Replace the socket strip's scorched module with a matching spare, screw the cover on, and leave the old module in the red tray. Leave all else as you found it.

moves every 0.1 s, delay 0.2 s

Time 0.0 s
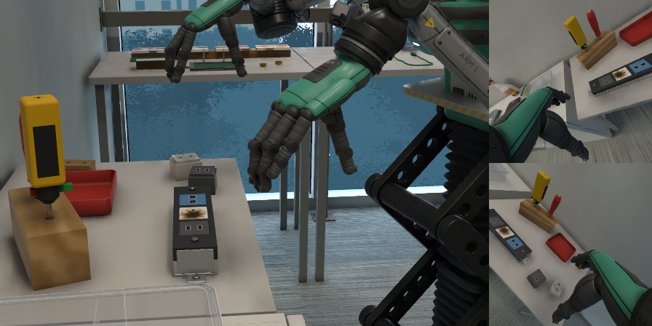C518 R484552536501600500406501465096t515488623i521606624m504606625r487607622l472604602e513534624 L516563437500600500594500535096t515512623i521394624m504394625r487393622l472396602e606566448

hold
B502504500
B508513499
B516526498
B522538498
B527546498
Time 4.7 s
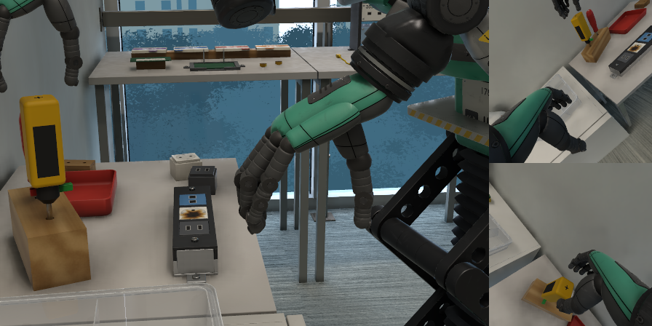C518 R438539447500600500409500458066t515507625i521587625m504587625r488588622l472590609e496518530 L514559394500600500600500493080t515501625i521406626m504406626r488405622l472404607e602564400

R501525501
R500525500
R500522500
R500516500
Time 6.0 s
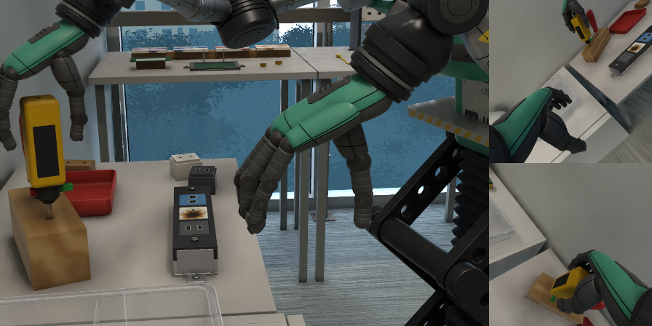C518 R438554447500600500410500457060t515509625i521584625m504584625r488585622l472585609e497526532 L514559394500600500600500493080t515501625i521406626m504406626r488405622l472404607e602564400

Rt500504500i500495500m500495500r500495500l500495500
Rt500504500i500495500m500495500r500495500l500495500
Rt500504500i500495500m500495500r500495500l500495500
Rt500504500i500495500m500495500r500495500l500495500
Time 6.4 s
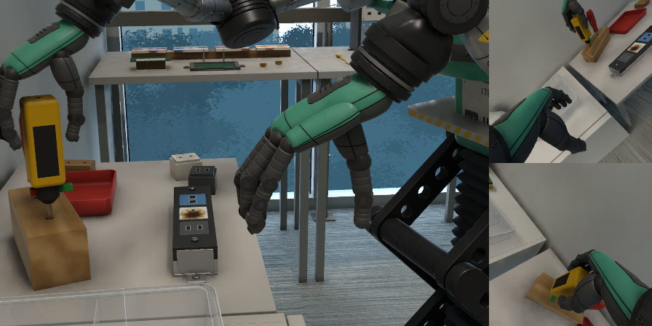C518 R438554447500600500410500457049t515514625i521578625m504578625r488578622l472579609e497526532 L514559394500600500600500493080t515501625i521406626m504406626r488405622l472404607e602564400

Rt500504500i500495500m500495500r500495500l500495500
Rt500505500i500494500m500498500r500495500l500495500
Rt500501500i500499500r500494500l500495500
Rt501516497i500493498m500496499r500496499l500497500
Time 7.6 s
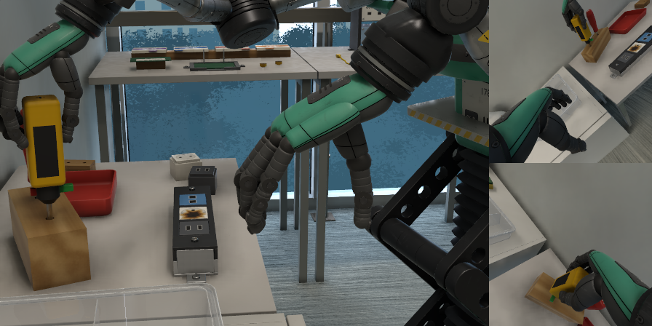C518 R438554447500600500410500457035t517520624i521571625m503571625r487570621l472567609e497526532 L514559394500600500600500493080t515501625i521406626m504406626r488405622l472404607e602564400

R500487500
R500475500
R501466501t501540484r501495499
R501460501
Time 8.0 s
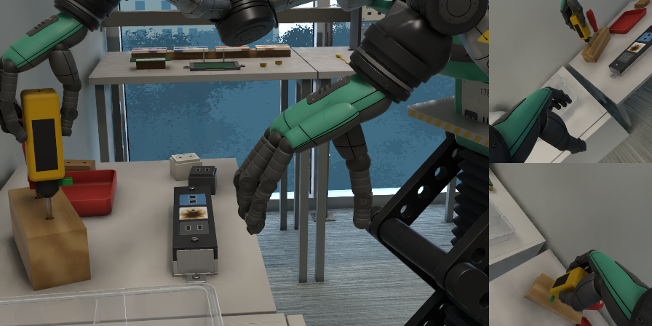C518 R438547447500600500410500457035t517520624i521571625m503571625r487570621l472567609e497524532 L514559394500600500600500493080t515501625i521406626m504406626r488405622l472404607e602564400

R503460501500499500500
R512465503500497500500e497485504
R523473506500495500500e496493512
R534482509500492500500e497504520
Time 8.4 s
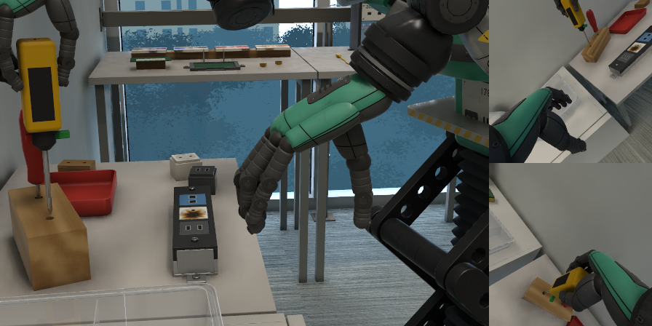C518 R442532448500600500411500454035t517521624i521571626m503571625r488570622l472567609e496517531 L514559394500600500600500493080t515501625i521406626m504406626r488405622l472404607e602564400

R544491511500489500500t500540485m501487496e498512523
R548499508500488500500e500515521 L500499500500501500500
R548505503500488499500e502515515
R547511496500487499500e503515509
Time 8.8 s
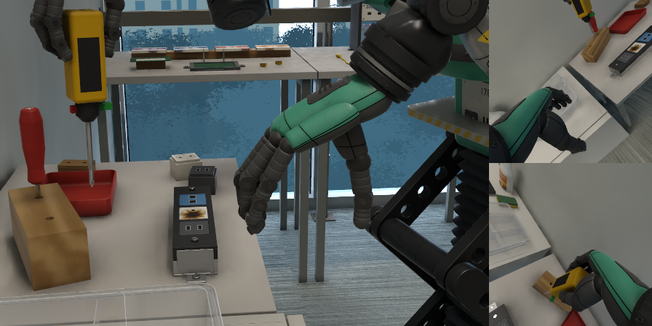C518 R458529452499600500418499442035t516521624i521571626m504571626r488571622l472567609e495521540 L514559394500600500600500492080t515501625i521406626m504406626r488405622l472404607e602564400

R544516491501488499500e504515504
R542519488501488499500e504514499
R537517487500489500500
R528514490500492500500
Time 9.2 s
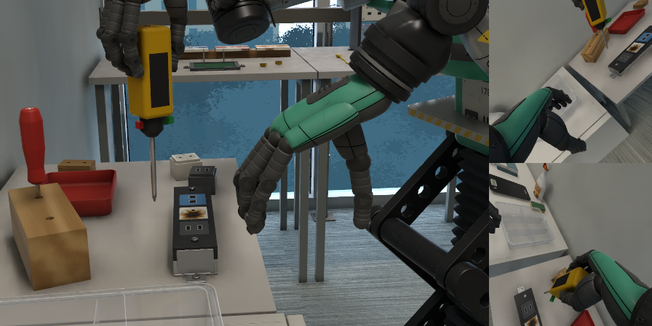C518 R477536449500600500430500429035t516521624i521571626m504571626r488571622l472567609e496527542 L514559394500600500600500492080t515501625i521406626m504406626r488405622l472404607e602563400

R518508494500495499500
R509503497
hold
hold
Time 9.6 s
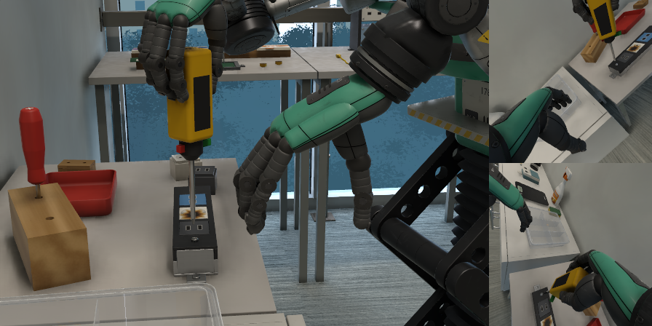C518 R486540446500600500436500423035t516521624i521571626m504571626r488571622l472567609e497530541 L514559394500600500600500492080t515501625i521406626m504406626r488405622l472404607e602563400

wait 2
Li500499500
Lt500503500i501496500m500498500r500508500l500502501
Rt500540485r501493498 Lt500507499i502492500m501494500r500533491l502520504
Lt500509499i502491499m502490500r502551468l506547493
Lt500508499i502494499m502491500r502542451l507554467
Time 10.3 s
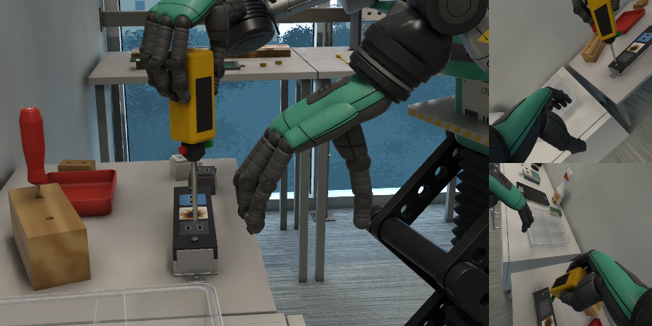C518 R485540446501600500436500423035t516521624i521571626m504571626r488571622l472567609e497530541 L514559394500600500600500492087t515504625i522401626m504403626r487419620l473410609e602563400

Li501497499m501494500r502518459l503531453
Lr501503478l501509465
Ll500499486
Lr500501497
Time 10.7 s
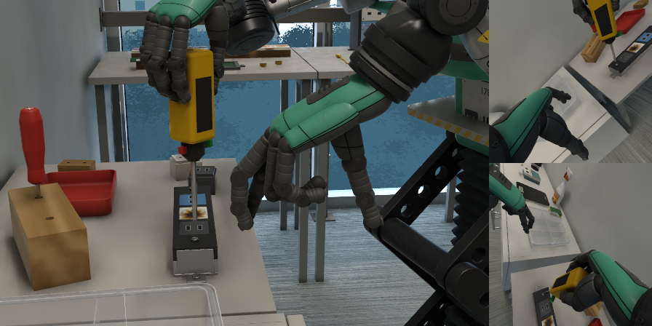C518 R485540446501600500436500423035t515521624i521571626m504571626r488571622l472567609e497530541 L514559394500600500600500492096t515512623i524395625m506394626r490459570l478462566e602563400

R500501501 Lr500500498l501500498
R500506501
R499509502 Ll501500498
R499509502
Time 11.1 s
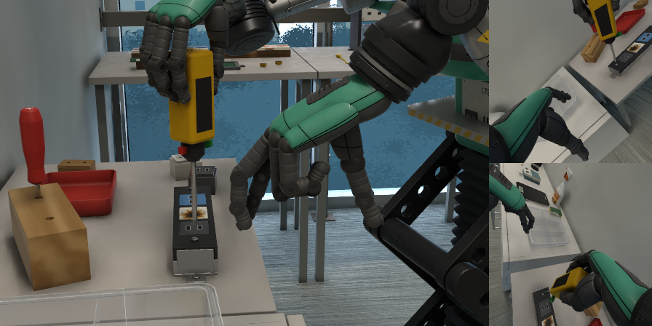C518 R485542446500600500436500423035t515521624i521571626m504571626r488571622l472567609e497531542 L514559394500600500600500492096t515512623i524395625m506394626r490460566l479462562e602563400

R500509501500500501500
R501509500 Ll500499499
R501507500
hold
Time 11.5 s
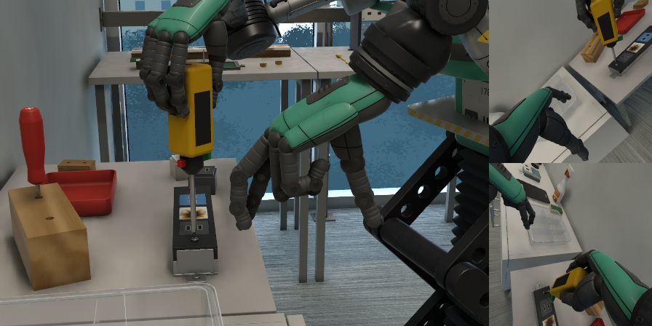C518 R485545447500600500436500423035t515521624i521571626m504571626r488571622l472567609e498533543 L514559394500600500600500492096t515512623i524395625m506394626r490460566l479462561e602563400

hold
hold
hold
hold
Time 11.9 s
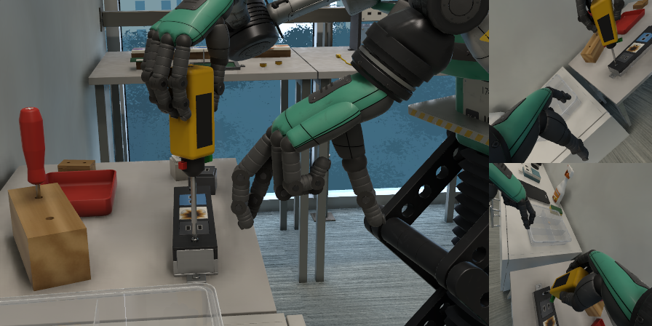C518 R485545447499600499436499423035t515521624i521571626m504571626r488571622l472567609e498533543 L514559394500600500600500492096t515512623i524395625m506394626r490460566l479461560e602563400

hold
hold
hold
hold
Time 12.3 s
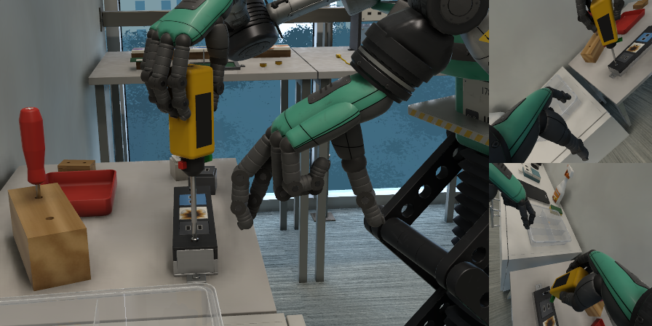C518 R485545447499600499436499423035t515521624i521571626m504571626r488571622l472567609e498533543 L514559394500600500600500492096t515512623i524395625m506394626r490460566l479461560e602563400

hold
hold
hold
hold
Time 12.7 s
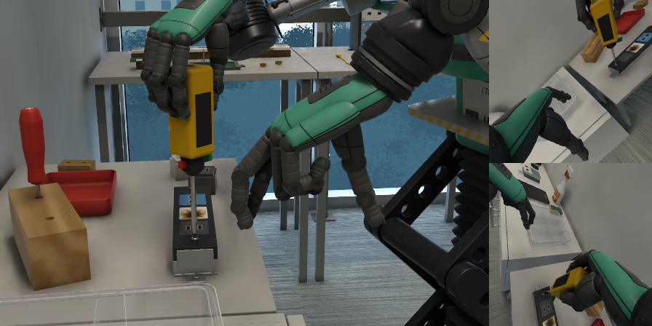C518 R485545447499600499436499423035t515521624i521571626m504571625r488571622l472567609e498533543 L514559394500600500600500492096t515512623i524395625m506394626r490460566l479461560e602563400

hold
hold
hold
hold
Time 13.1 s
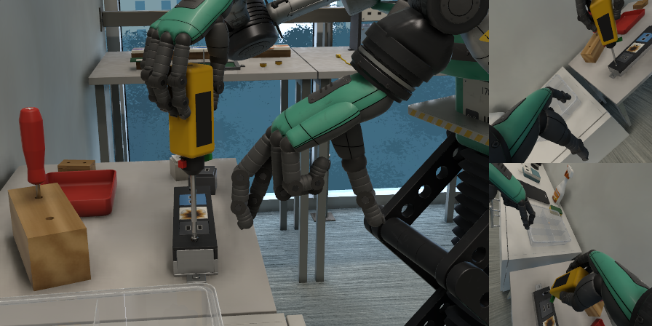C518 R485545447499600499436499423035t515521624i521571626m504571625r488571622l472567609e498533543 L514559394500600500600500492096t515512623i524395625m506394626r490460566l479461560e602563400

hold
hold
hold
hold
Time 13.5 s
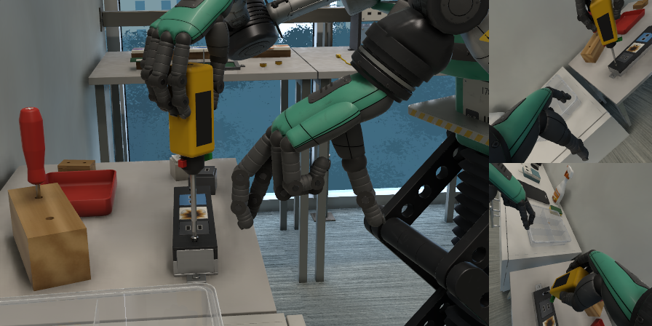C518 R485545447499600499436499423035t515521624i521571626m504571625r488571622l472567609e498533543 L514559394500600500600500492096t515512623i524395625m506394626r490460566l479461560e602563400

hold
hold
hold
hold
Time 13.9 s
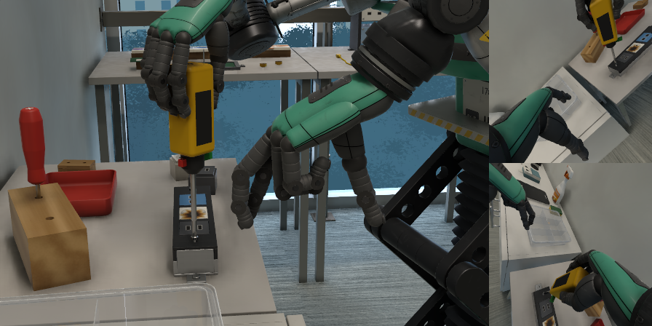C518 R485545447499600499436499423035t515521624i521571626m504571625r488571622l472567609e498533543 L514559394500600500600500492096t515512623i524395625m506394626r490460566l479461560e602563400

hold
hold
hold
hold
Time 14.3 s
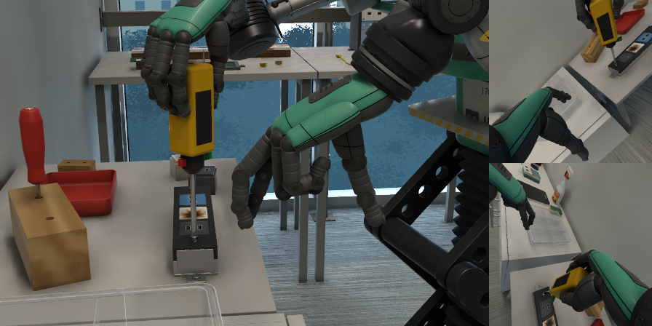C518 R485545447499600499436499423035t515521624i521571626m504571625r488571622l472567609e498533543 L514559394500600500600500492096t515512623i524395625m506394626r490460566l479461560e602563400

hold
R499507501501499499500
R499505501501497499500
R499500501501493500500
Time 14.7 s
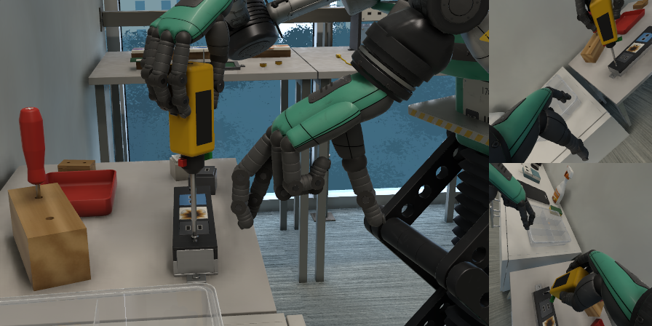C518 R485545447499600499437499423035t515521624i521571626m504571625r488571622l472567609e498533543 L514559394500600500600500492096t515512623i524395625m506394626r490460566l479461560e602563400

R499493502501492500500
R499478506500495500500
R499466513
R499471529500501500500
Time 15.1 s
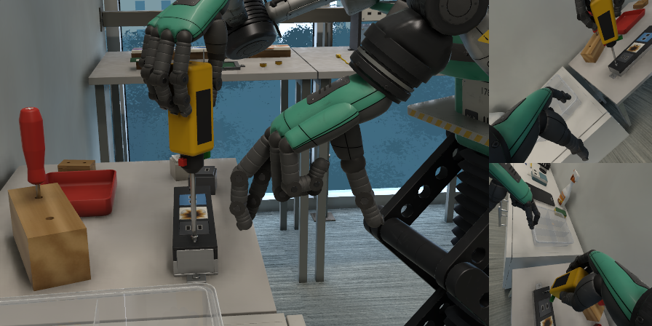C518 R485543447500600501444500417035t515520624i521571626m504571626r488571622l472567609e497531544 L514559394500600500600500492096t515512623i524395625m506394626r490460566l479461560e602564400

R498482544500503500500
R496492552500503500500
R496498553501503500500e507502547
R496502550501503500500e510501547
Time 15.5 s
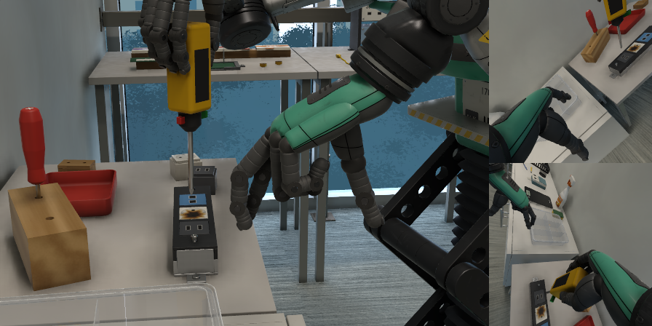C518 R484532461499600500442499419035t515520624i521571626m504571626r488571622l472567609e497530556 L514559394500600500600500492096t515512623i524395625m506394626r490460566l479461560e602563400

R496504548501503500500 L501500500
R497510547501503500500
R497515544501503500500
R498517530
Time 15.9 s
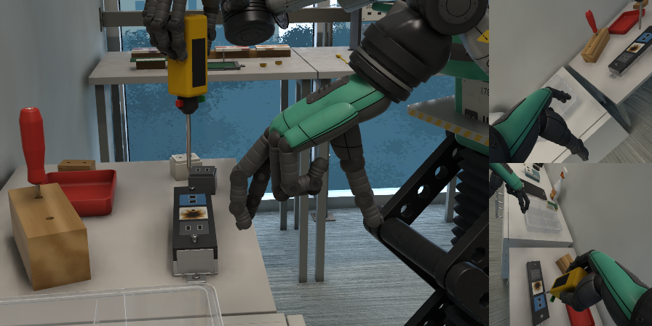C518 R481535485499600500438500422035t515520624i521571626m504571626r488571622l472567609e503531577 L514559394500600500600500492096t515512623i524395625m506394626r490460566l479461560e602563400

R499514516
R500508505
R500502501501501500500
hold
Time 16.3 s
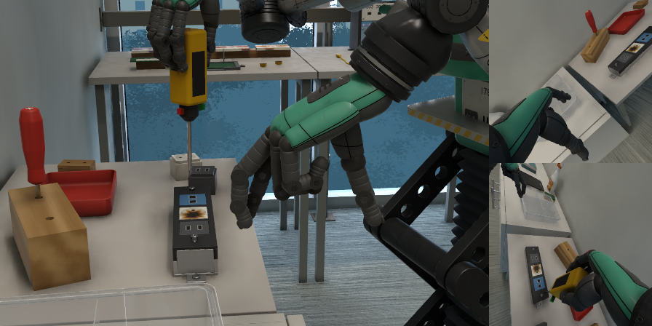C518 R481541494499600501437500423035t515520624i521571626m504571626r488571622l472567609e509532587 L514559394500600500600500492096t515512623i524395625m506394626r490460566l479461560e602563400

R500499500501500500500
hold
hold
hold
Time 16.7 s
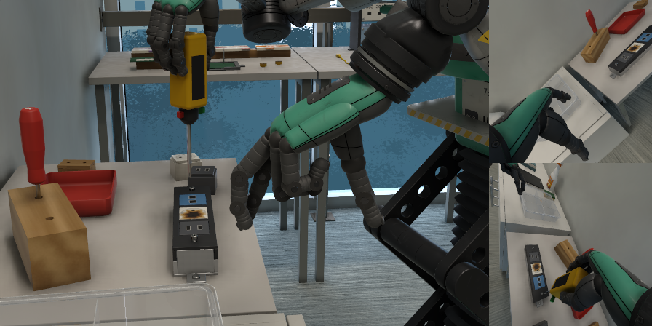C518 R481541494499600502436501423035t515520624i521571626m504571626r488571622l472567609e509532587 L514559394500600500600500492096t515512623i524395625m506394626r490460566l479461560e602563400

R502502500
R503506500
R503508500
R502508500
R501508500
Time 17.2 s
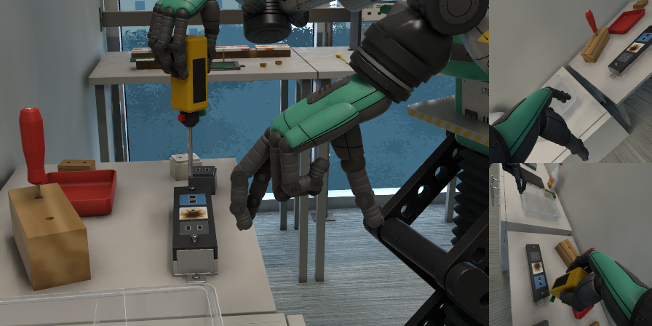C518 R481544494499600502436501423035t515520624i521571626m504571626r488571622l472567609e510532588 L514559394500600500600500492096t515512623i524395625m506394626r490460566l479461560e602563400

R500509500
hold
R500506501
hold
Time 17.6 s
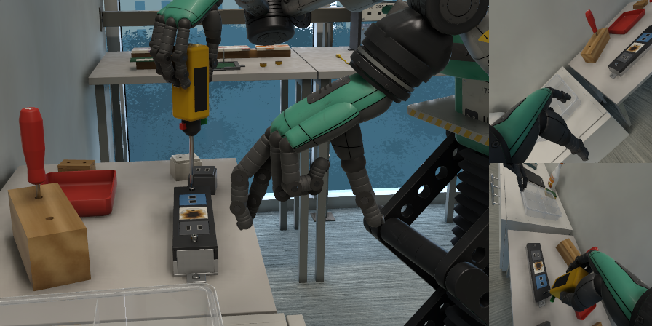C518 R482546494499600501436500423035t515520624i521571626m504571625r488571622l472567609e510533588 L514559394500600500600500492096t515512623i524395625m506394626r490460566l479461560e602563400

hold
hold
hold
hold
